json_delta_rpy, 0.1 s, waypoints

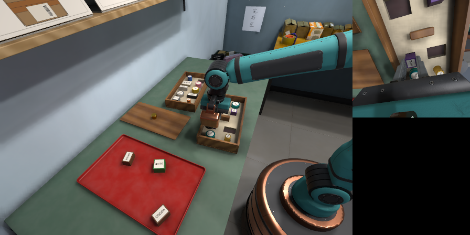R 563 -83 56, 0 0 -100, -98 18 0, 25. Base. Camera 574 490 584, 20 -72 -66, -98 -20 -7

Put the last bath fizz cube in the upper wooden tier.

{"arm": {"position": {"x": 0.5, "y": -0.1, "z": -4.9}, "rotation": {"roll": -0.3, "pitch": 0.2, "yaw": -0.1}, "grip": 0.00}}
